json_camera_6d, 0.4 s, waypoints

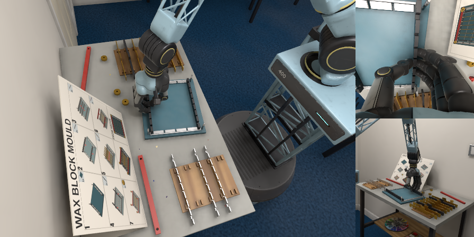R -110 -61 912, -19 51 84, -97 5 -25, 2, tips 0 -14 175, 30 12 178, 0 11 178, -30 11 178. Camera 1610, 11 -50 -86
{"arm": {"position": [-0.110, -0.061, 0.912], "rotation": [0.164, 0.862, -0.480, -0.968, 0.045, -0.249], "gripper": 0.002, "thumb": [0.000, -0.014, 0.175], "index": [0.030, 0.012, 0.178], "middle": [0.000, 0.011, 0.178], "ring": [-0.030, 0.011, 0.178]}}

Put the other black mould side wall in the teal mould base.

{"arm": {"position": [-0.111, -0.058, 0.917], "rotation": [0.181, 0.860, -0.477, -0.964, 0.060, -0.257], "gripper": 0.000, "thumb": [0.000, 0.007, 0.165], "index": [0.030, 0.001, 0.173], "middle": [0.000, -0.001, 0.173], "ring": [-0.030, -0.001, 0.173]}}
